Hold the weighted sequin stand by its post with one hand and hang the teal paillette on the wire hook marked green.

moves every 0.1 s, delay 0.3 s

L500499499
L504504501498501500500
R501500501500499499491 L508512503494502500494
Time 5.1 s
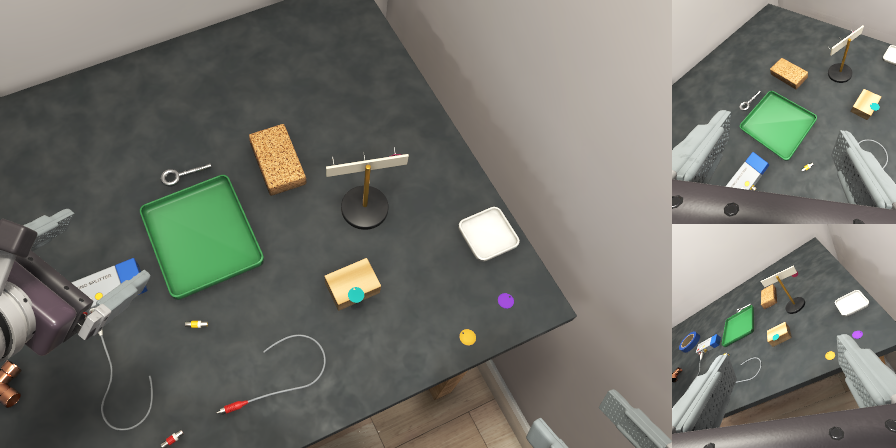C564 R559671284455538581588533534094e580581231 L436658323533562571579523443094e436558267

R501502503500499498500 L514520506489502500500
R501504506500499497494 L519527508485503501496
R501506509500498496500 L522532508483503503500
R501507511499498496494 L524533506482503504496
R501508513499498496500 L524532505482502506500
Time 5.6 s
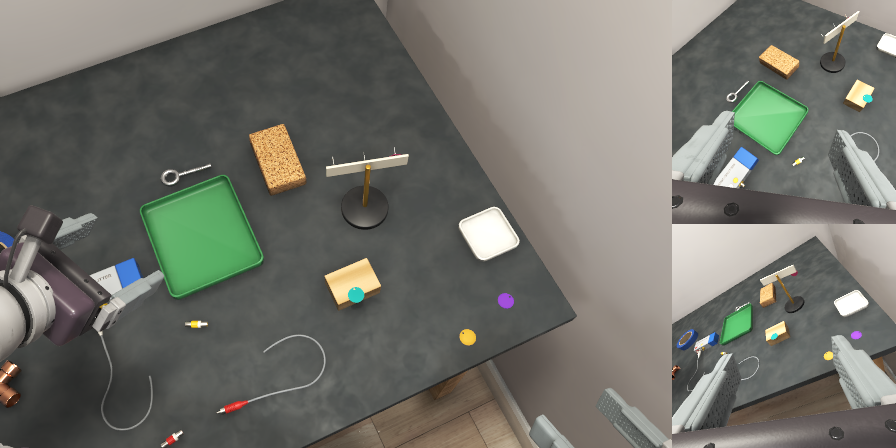C564 R559672285455539580588531535079e580582231 L440665325535570563577516439084e436559272

R502509515500498496493 L524531503483502508495
R502511517500498496500 L524530502485502510500
R503512519500499496494 L525528501486502512494
R503512520500499496500 L524526500488501514500
R503512519499499496494 L524525499490501515494
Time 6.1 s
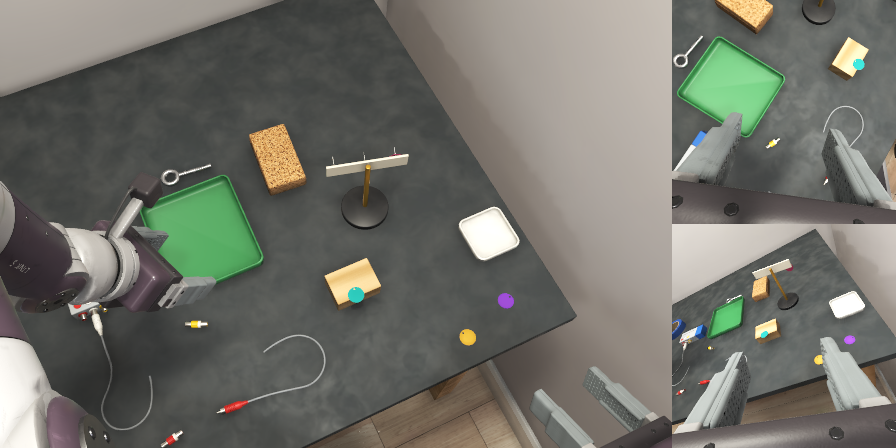C564 R559677292454543578589525538066e579584236 L453683328529589535573503432075e443565288

R502511519499498496500 L524522499492501516500
R502512519500498496494 L523519498494501517494
R502512519500499496500 L523517497497501518500
R502512519500499496494 L523514498500502518493
R502511518500498496500 L523510498502502518500
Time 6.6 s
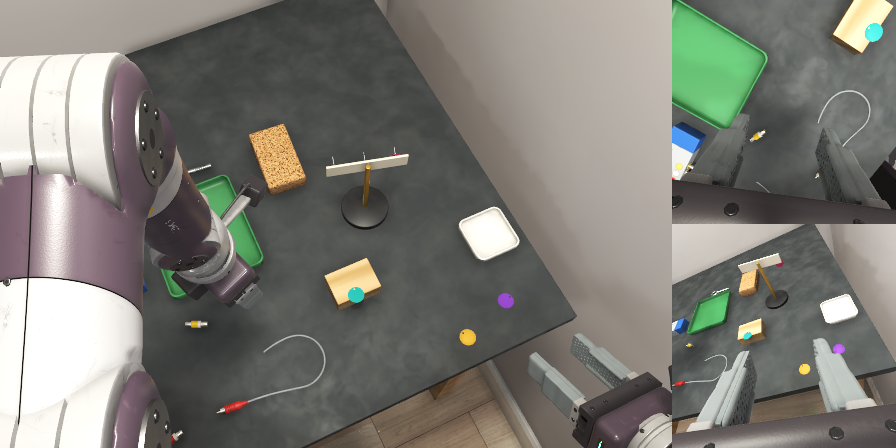C564 R560683304455546576589519541048e577590243 L466697329503599515571508430057e462573301

R502511519500498496500 L523508497505502517493
R502511520500499496500 L524507497507502516500
R502512519499499496492 L524504498509503516492
R502512519499499496500 L524502497510504515500
R502512519500499496500 L524500496512504513492
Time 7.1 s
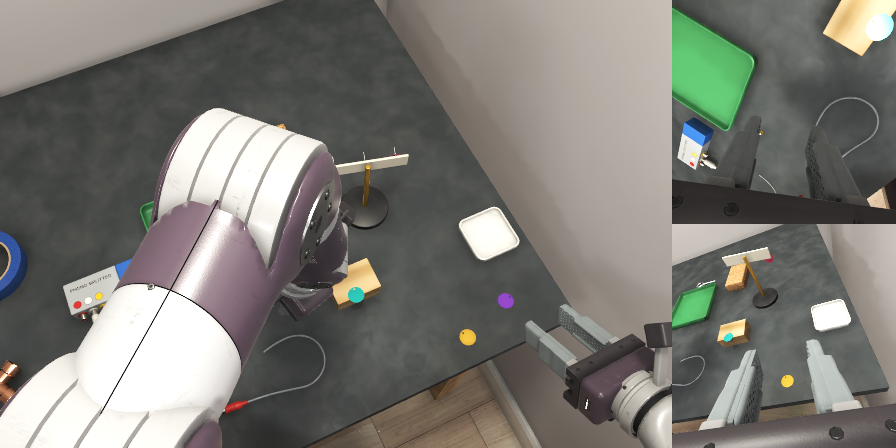C564 R561690315456549575589513544042e576596250 L479704328471594518562533429043e485583298

R502512520500498496500 L524497496514504511500
R501511520500498496500 L524496495515505510491
R501511519500499496500 L525495494515506509500
R502511519500499496500 L525494493516506507500
R500511520500499495500 L524493492516507505500
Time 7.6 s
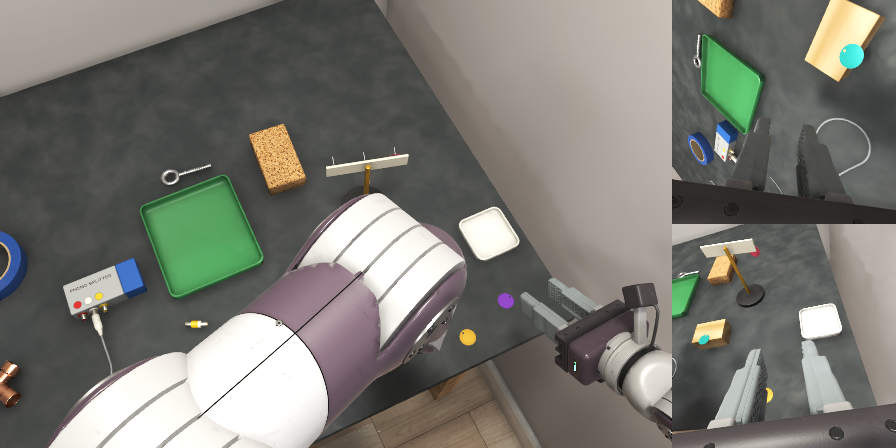C564 R562697327456553573588508547034e576603257 L492705326451578539546561436018e504593288

R497511519500498495500 L523494492516507505500
R495509515500499496500 L519495494515506503500
R495507511499499497500 L512497498511505502500
R496503506 L505499500506503501500
R497501502 L502500500503502500500
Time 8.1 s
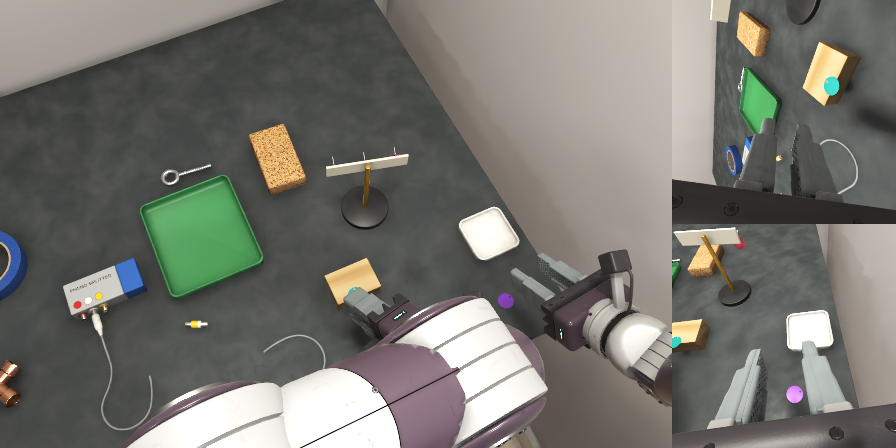C564 R562703338458556571587502550034e574611263 L505702322449556565531583453018e517602275

hold
L499499499500500500500
hold
hold
hold
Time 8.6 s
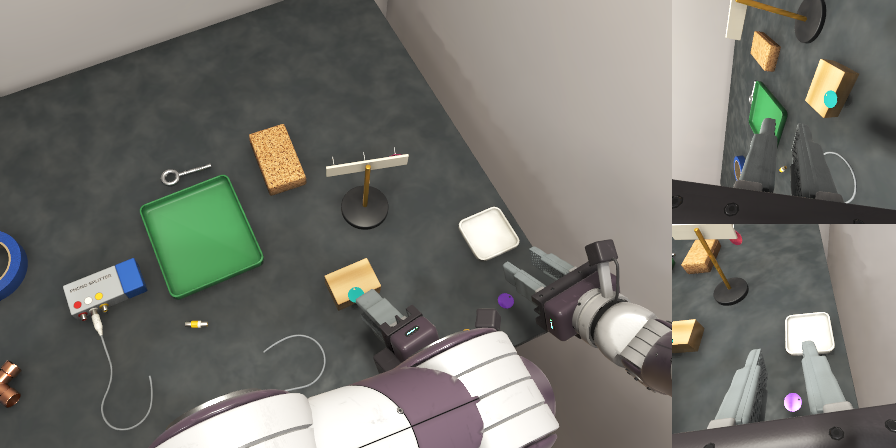C564 R560705340459557571586500550034e572613265 L508701322451550572528587459018e519607272

L498500500
R499498499 L497499500
hold
L499499499
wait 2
L499500499
R499505499e500506501 L499505499e499506500
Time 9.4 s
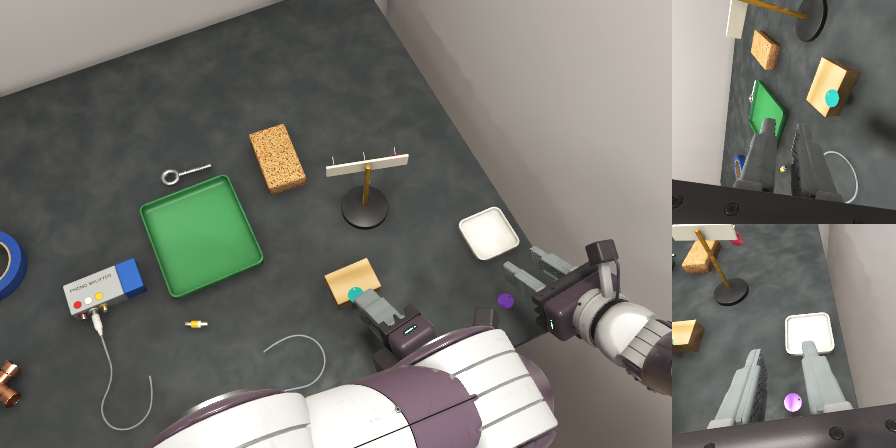C564 R560705340459557571586500550034e572613264 L508701322451550571528587459018e519606272

R499513499e500515501 L499513499e499515500
R499520499e500522500 L499520500e500521500
R500522500e500524500 L500523500e500524501
R500521500e500522500 L500521499e500522500
R500515499e500517500 L499515499e500517500
R499507499e500509499 L499507499
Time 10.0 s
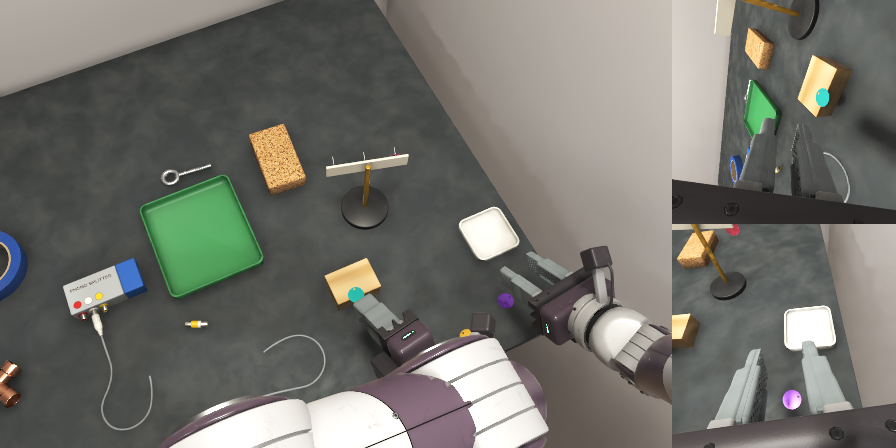C564 R560710340459557571586500550034e572618265 L507707322451550571528587459018e519612272

Re500503500
hold
hold
hold
L499502502
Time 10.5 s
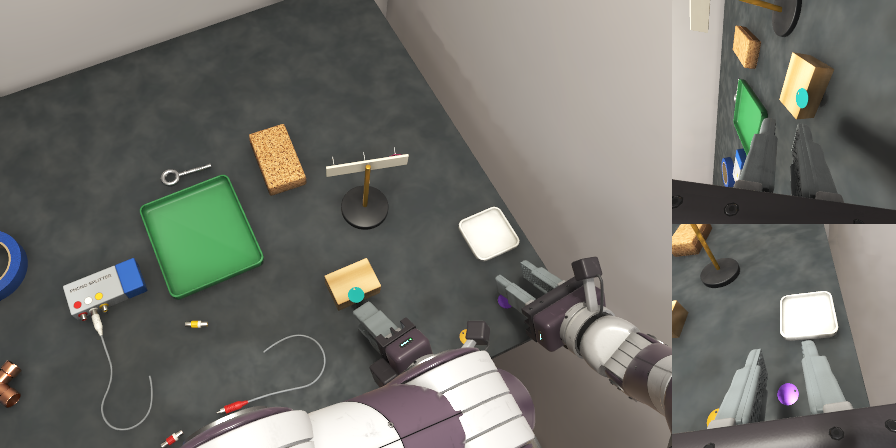C564 R560717340459557571586500550034e572625264 L508714322451550572528587459018e519619272

L498505504
L498511508
L497515511
L496518513
L495517513
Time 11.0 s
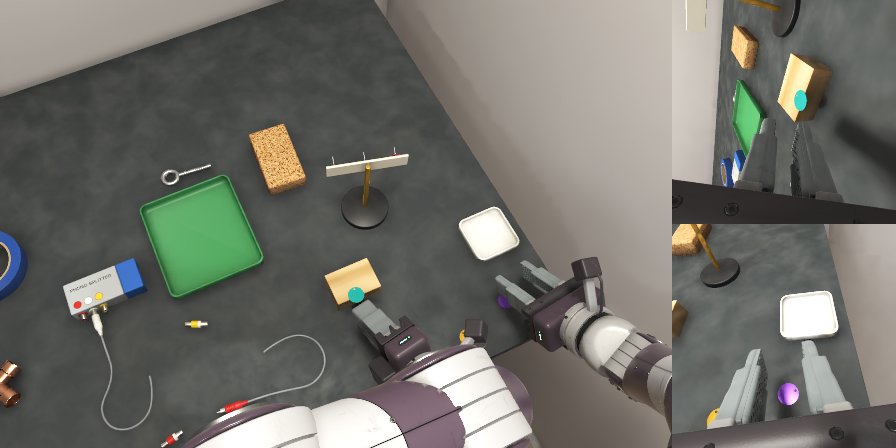C564 R560717340459557571586500550034e572625264 L507716324451550571528587459018e519620273

L495512510
L495507507
L495504506
L495504505
L497503503
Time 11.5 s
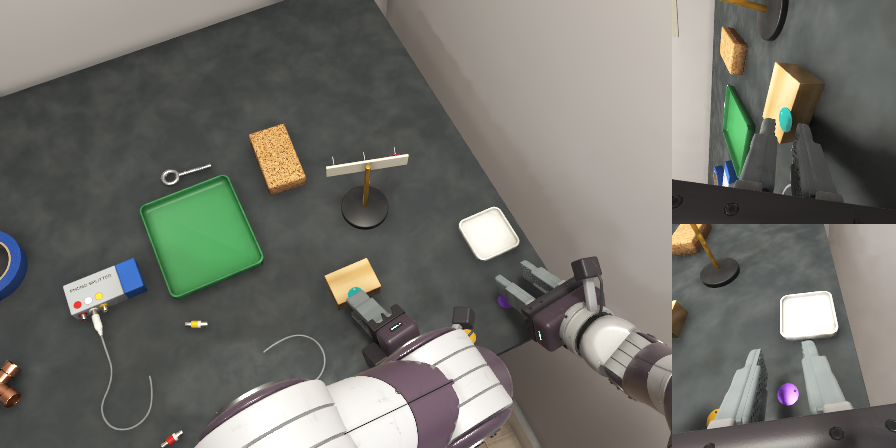C564 R560717340459557571587500550034e572625264 L505724330451550571528587459018e518629278

hold
L499497500
L499495500
L499494500
L499494499
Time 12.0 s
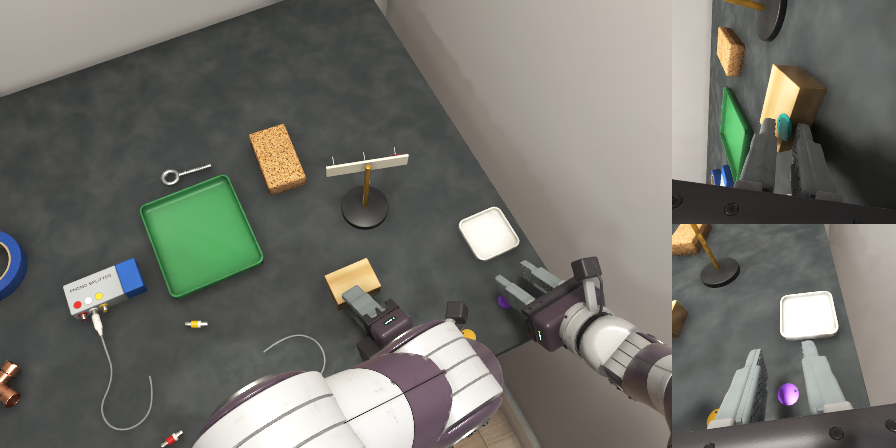C564 R560717340459557571586500550034e572625264 L504725332451550571528587459018e517630280

hold
L500498499
hold
L500499500500500500482
hold
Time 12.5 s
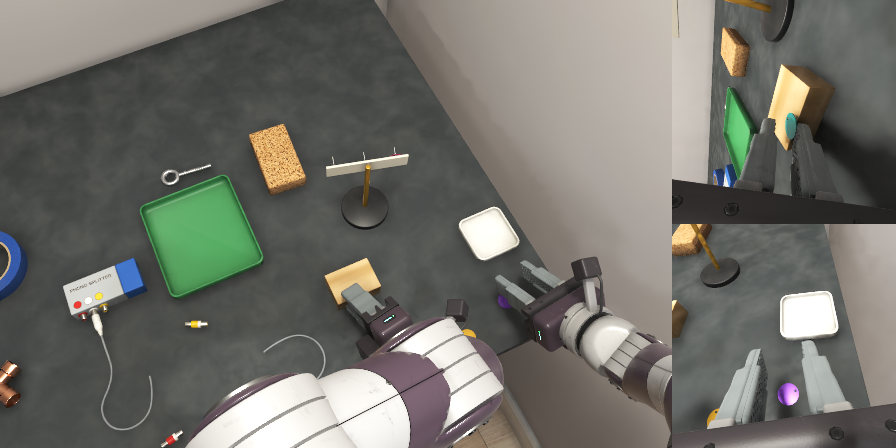C564 R560717340459557571586500550034e572625264 L504723333451550571528587459018e516628280

hold
L499499499
hold
hold
hold
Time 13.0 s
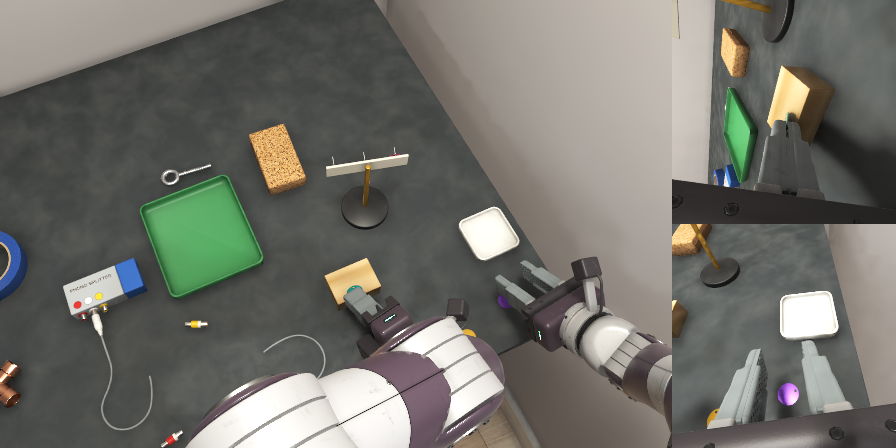C564 R560717340459557571586500550034e572625264 L504723333451550571528587459000e517628280

hold
hold
L500499499
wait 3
L499497500
L499495499
L500493499
L500490500
L502484502
L506478506499500498500
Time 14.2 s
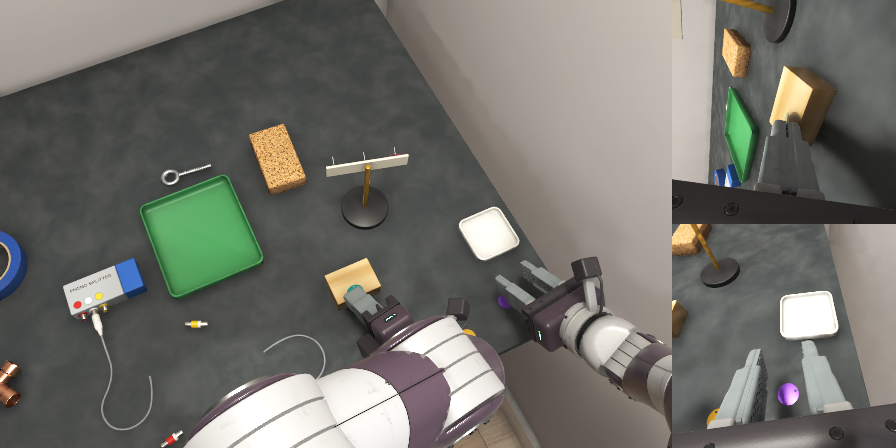C564 R560717340459557571586500550034e572625264 L504722333451550571528587459000e516627280

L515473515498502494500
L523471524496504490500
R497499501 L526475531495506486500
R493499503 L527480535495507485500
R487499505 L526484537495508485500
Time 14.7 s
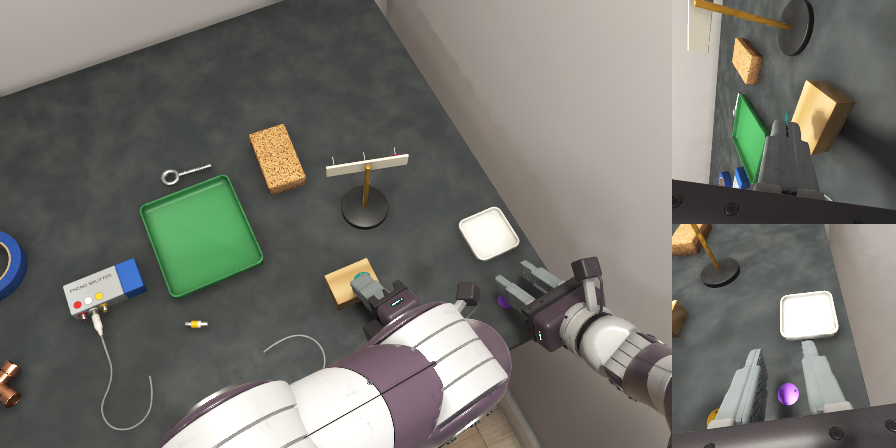C564 R560717340459557571586500550034e572625264 L507713336454553571531585457000e515617280

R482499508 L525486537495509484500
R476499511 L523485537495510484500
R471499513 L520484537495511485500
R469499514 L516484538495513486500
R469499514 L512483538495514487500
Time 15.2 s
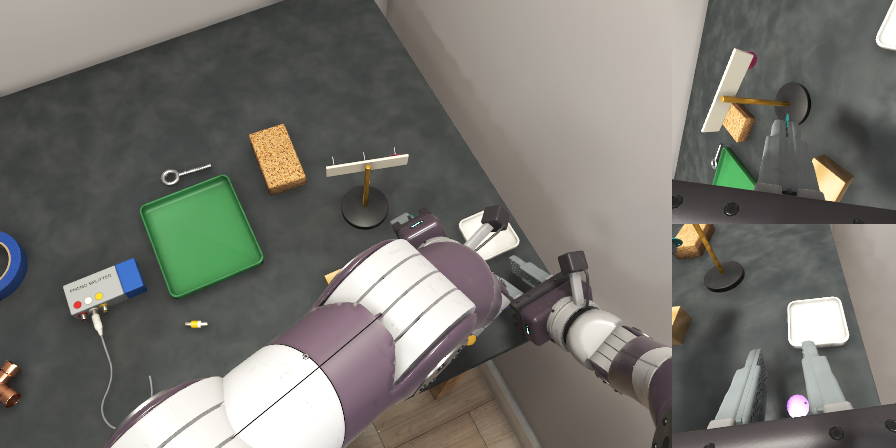C564 R556717343459557571586500550034e569626266 L522703355480569570545570444000e507605287

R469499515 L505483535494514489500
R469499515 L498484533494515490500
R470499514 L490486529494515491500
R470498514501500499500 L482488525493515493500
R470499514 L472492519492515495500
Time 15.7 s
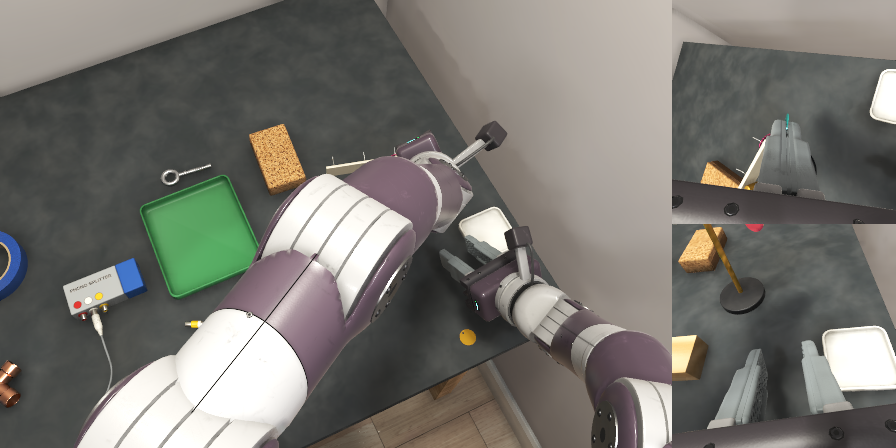C564 R539717351459557571586501550034e559628269 L529694375513576563545552428000e497600297

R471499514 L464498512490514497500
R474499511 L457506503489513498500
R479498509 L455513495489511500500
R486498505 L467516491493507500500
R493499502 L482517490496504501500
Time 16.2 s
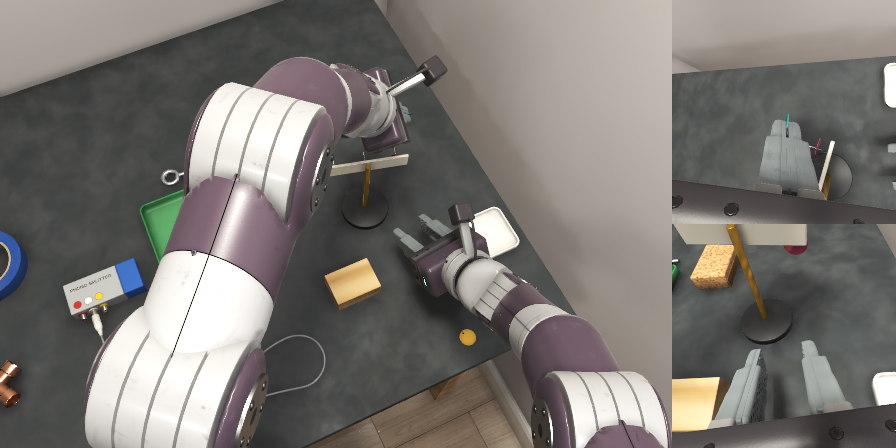C564 R523717359459557571586500550034e548632272 L518689388536581545528537411000e484594313

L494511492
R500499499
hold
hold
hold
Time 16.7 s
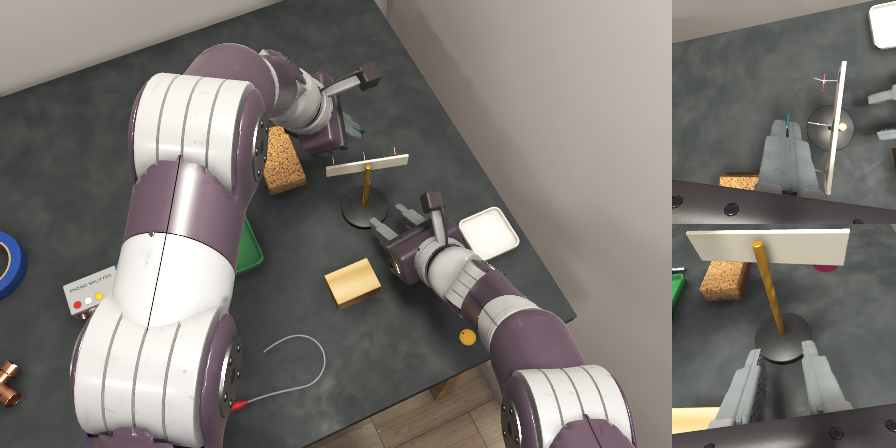C564 R515717362459557571586500550034e544634273 L503697385541586530516526405000e474599318

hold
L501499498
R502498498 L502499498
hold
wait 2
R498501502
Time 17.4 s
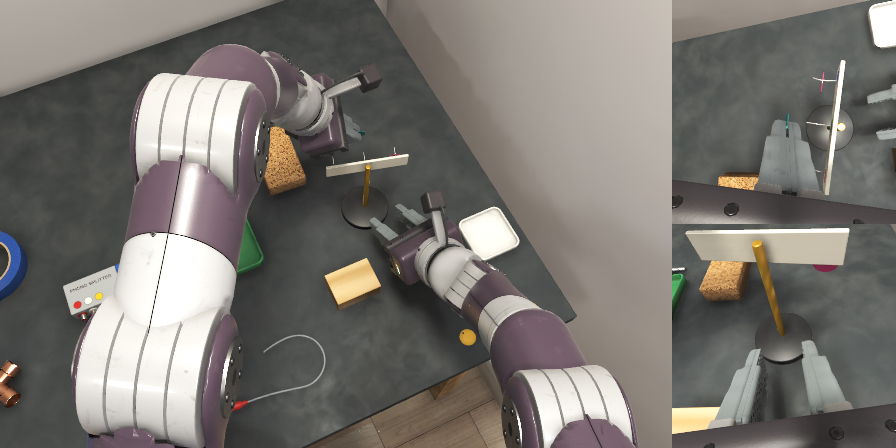C564 R516717362459557571586500550034e544634273 L503697385540586531516526405000e474599318

R495504506
R491508512
R488510515
R488508516
R490504515
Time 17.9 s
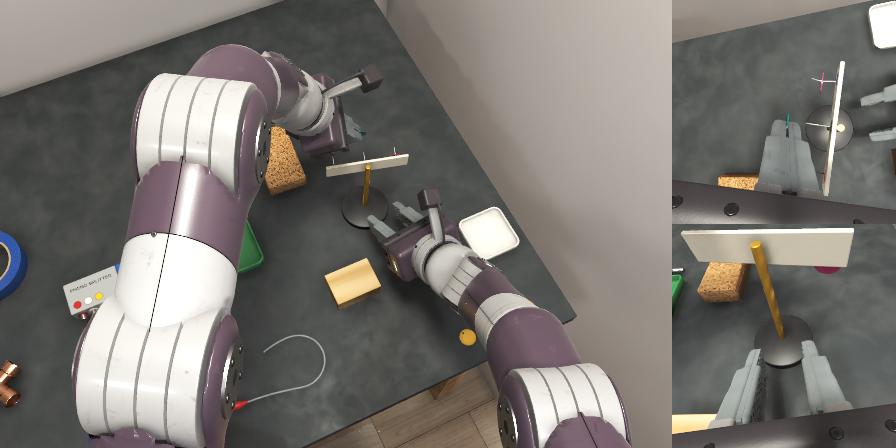C564 R514718365459557571586500550034e544636274 L504697385540586531517526405000e474599318

R492501512
R495500510
R496499507
R498499503
R499499500
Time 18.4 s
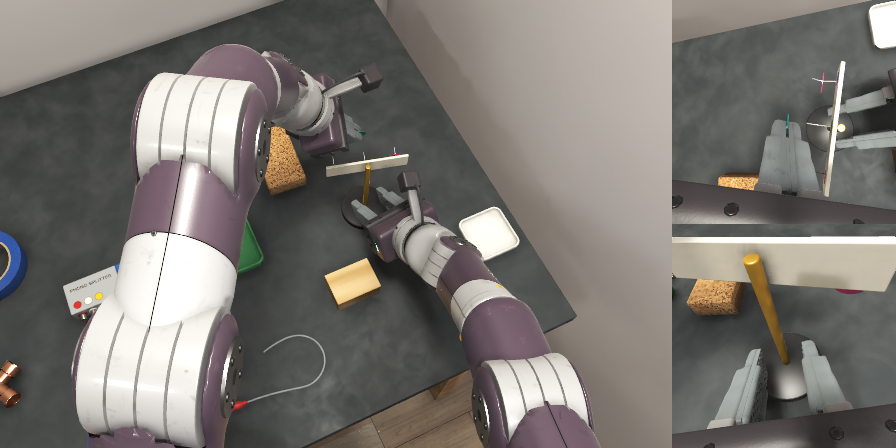C564 R508722373459557571586500551034e541645278 L504697385540586531517526405000e474599318

hold
hold
hold
R501499498500500500466
hold
hold
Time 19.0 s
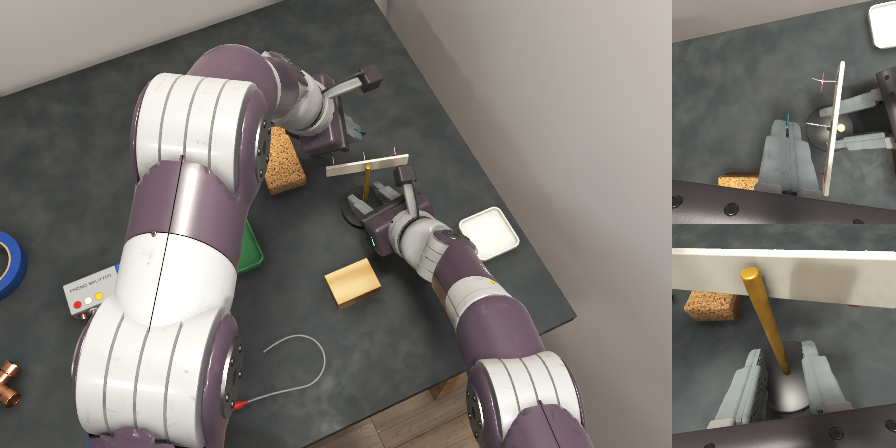C564 R507722375459557571586500550034e540647279 L504697385540586531517526405000e474599318

hold
hold
hold
R500499499 L501501497
L501504494
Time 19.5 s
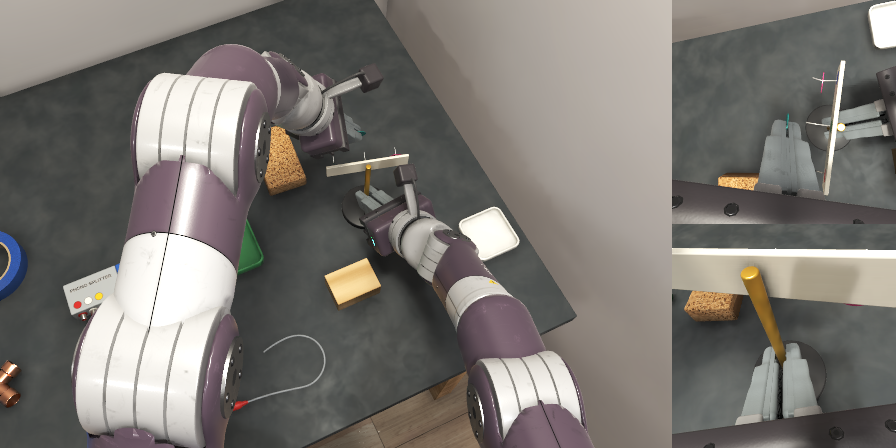C564 R507722375458557571586501550007e540647279 L504697385540586531517526405000e474599318

L501506492
L501507492
L502505493
L502502494
L501500497
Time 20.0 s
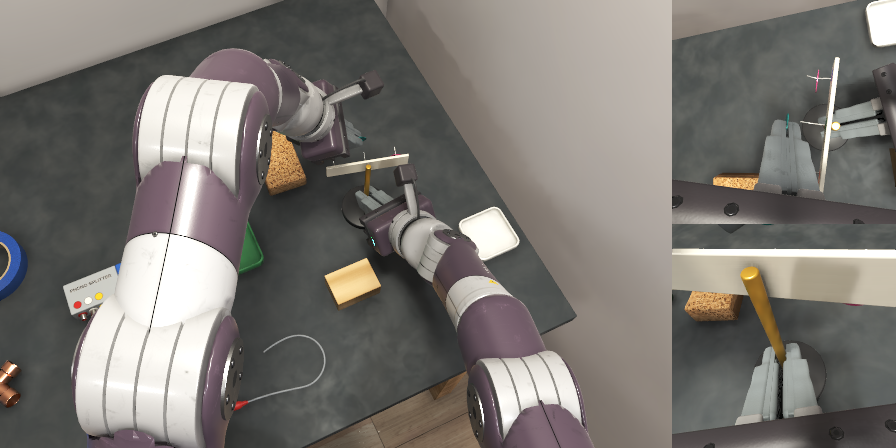C564 R507722375458557571586501550007e540647279 L504699383540586531517526405000e474599317

hold
hold
hold
hold
L500499497
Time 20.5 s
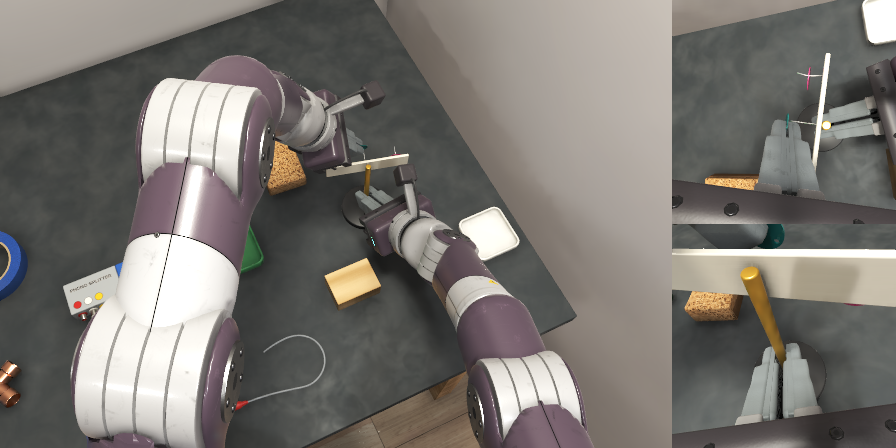C564 R507722375458557571586501550007e540647279 L504701382540586531517526405000e475600317

hold
L501500497
hold
hold
L500499497
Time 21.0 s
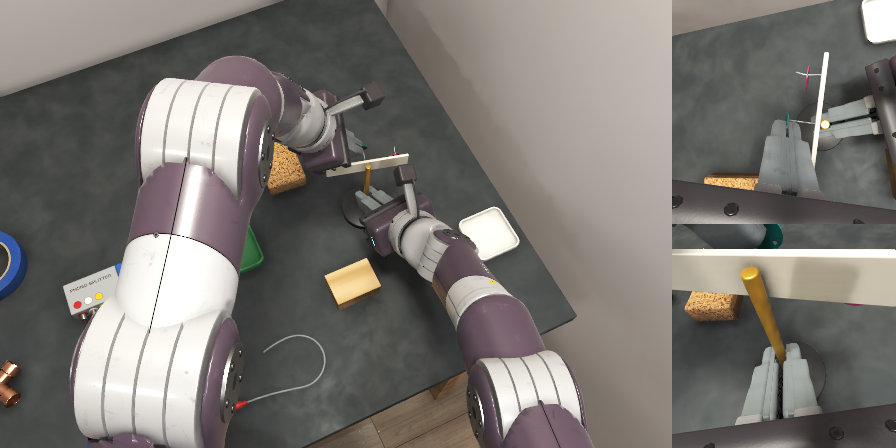C564 R507722375458557571586501550007e540647279 L504701381540586531517526405000e475599317

L500500497
hold
L501499498499501499500
L501500497497502499500
L501500497495502499500
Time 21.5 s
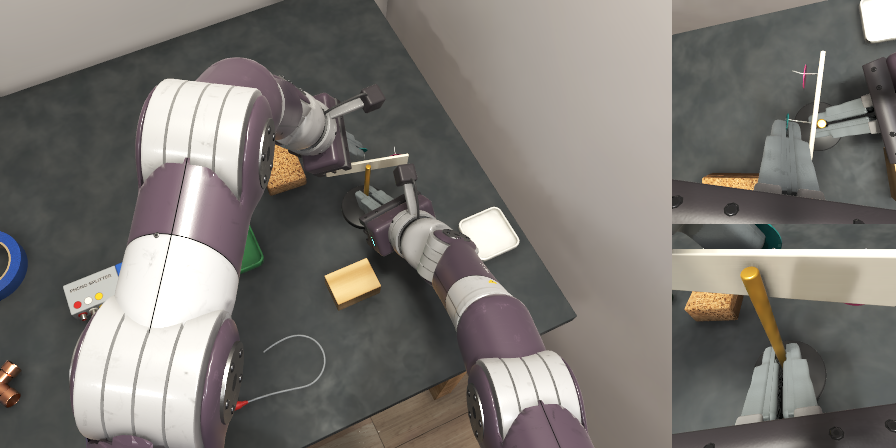C564 R507722375458557571586501550007e540647279 L504702381540586531517526405000e475600317

L501500497494502499500
L501500497494503499500
L500500497494503499500
L500500497494502499500
L500500497494502499500
